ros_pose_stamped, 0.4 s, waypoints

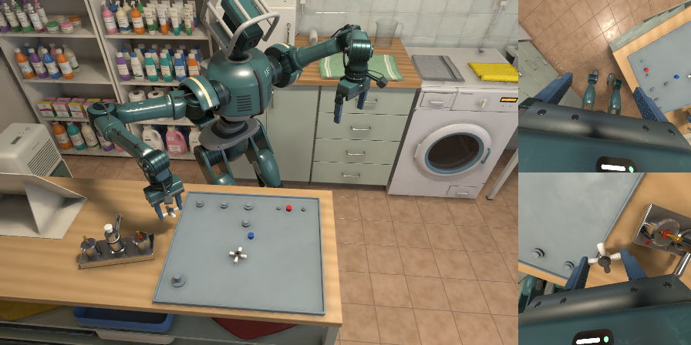R 273 -504 971, -1 1 -100, -7 -100 -1, 57. L 494 86 1191, 0 0 -100, 0 -100 0, 110. Base. Camera 1053 -779 1837, -56 48 -68, 66 75 -2
right_pose: {position: {x: 0.2728, y: -0.5035, z: 0.9713}, orientation: {x: -0.999, y: 0.035, z: 0.004, w: 0.003}}
right_gripper: {position: 0.0569}
left_pose: {position: {x: 0.4943, y: 0.0863, z: 1.1914}, orientation: {x: 1.000, y: 0.000, z: 0.000, w: 0.000}}
left_gripper: {position: 0.1100}
base: {forward: 0.0000, left: 0.0000, turn_left: 0.000}

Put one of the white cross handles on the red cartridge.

right_pose: {position: {x: 0.2719, y: -0.6171, z: 1.0026}, orientation: {x: -0.959, y: 0.284, z: 0.003, w: 0.002}}
right_gripper: {position: 0.0423}
left_pose: {position: {x: 0.4942, y: 0.0863, z: 1.1915}, orientation: {x: 1.000, y: 0.000, z: 0.000, w: 0.000}}
